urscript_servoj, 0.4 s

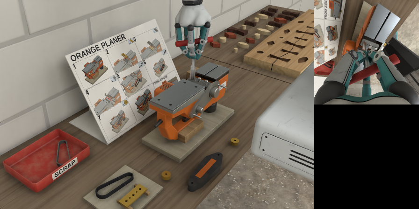R joints 19 31 104 0 53 -170, 527 -160 252, -13 5 -99, -86 49 14, 6, tips 0 -11 148, 10 -3 149, 5 9 151, -7 10 147, -11 -4 148. Torso joints 811. Base. Camera -1 673 698, 53 -65 -54, -78 -63 0
servoj([0.3326, 0.5392, 1.8194, 0.0042, 0.9229, -2.9620])
rq_move(245)
set_thumb([0.000, -0.011, 0.148])
set_index([0.010, -0.003, 0.149])
set_middle([0.005, 0.009, 0.151])
set_ring([-0.007, 0.010, 0.147])
set_little([-0.011, -0.004, 0.148])
set_torso([0.811])
set_base([0.000, 0.000, 0.0000])

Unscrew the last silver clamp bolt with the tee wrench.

servoj([0.3321, 0.5288, 1.8141, 0.0046, 0.9381, -2.9607])
rq_move(236)
set_thumb([0.000, -0.015, 0.147])
set_index([0.013, -0.004, 0.148])
set_middle([0.007, 0.012, 0.148])
set_ring([-0.009, 0.013, 0.146])
set_little([-0.015, -0.005, 0.147])
